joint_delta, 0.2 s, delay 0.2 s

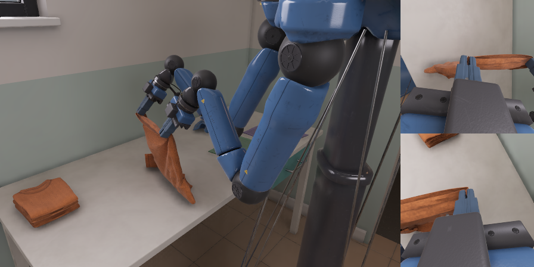R joints 18 15 124 20 -106 -42, 556 -297 1097, 58 16 -80, 51 -84 20, 2. L joints -52 13 127 -22 -109 74, 420 -93 1099, 57 -15 -81, 43 -78 45, 4. Torso joints 741. Base. Camera 232 776 1484, 7 -91 -40, -100 -9 2

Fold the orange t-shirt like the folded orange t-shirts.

R490502588516476635498 L546515573476477321496 B500500500
